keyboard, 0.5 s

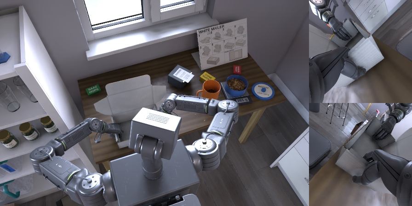R -14 1228 703, 11 99 3, -96 12 -25, 42, tips 13 16 104, 18 70 105, 3 71 105, -10 68 102, -23 70 92. L -255 1235 635, 2 100 1, -96 2 -29, 11, tips 13 -30 103, 17 -53 105, 3 -54 105, -11 -55 103, -24 -54 92. Base. Camera 1261, -3 82 57, 100 3 0

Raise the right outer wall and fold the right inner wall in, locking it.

R> d6 r2 w1 k2 j9 x10 thumb 0 4 0 index 0 -3 0 middle 0 -4 0 little 0 -4 0 L> x11 middle 1 1 0
